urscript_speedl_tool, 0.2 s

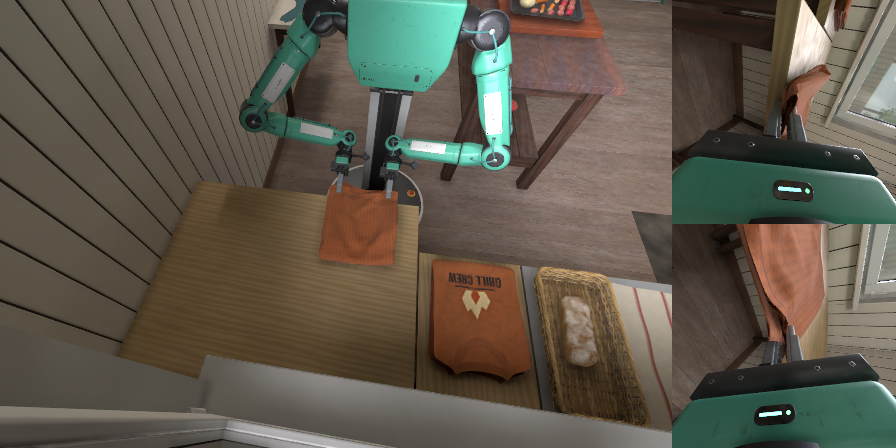R 0 1057 784, -14 40 -90, -7 -91 -40, 8. L 193 1059 754, -15 40 -91, -7 -92 -39, 9. Base. Camera 1871, -1 86 51, 100 1 0

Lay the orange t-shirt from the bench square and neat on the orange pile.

speedl(in_tool([-0.001, 0.010, -0.002, 0.04, 0.00, 0.00]), a=5) # right
rq_move(244) # right
speedl(in_tool([-0.001, 0.012, -0.003, 0.03, 0.00, 0.01]), a=5) # left
rq_move(245) # left
set_base([0.000, 0.000, 0.00])
